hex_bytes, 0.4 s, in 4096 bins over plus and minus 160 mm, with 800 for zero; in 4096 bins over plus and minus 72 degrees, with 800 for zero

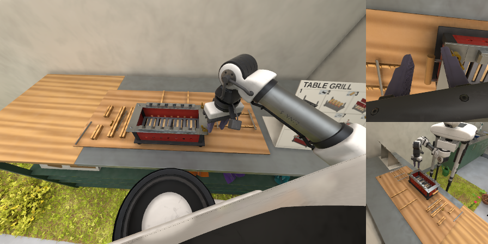R 124 379 262, -1 100 0, -96 -1 -28, 40. Base. Head -16 53. Camera 535, 0 80 60, 100 0 0

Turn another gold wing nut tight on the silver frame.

7519687FC8018066C0A2F800800800800800
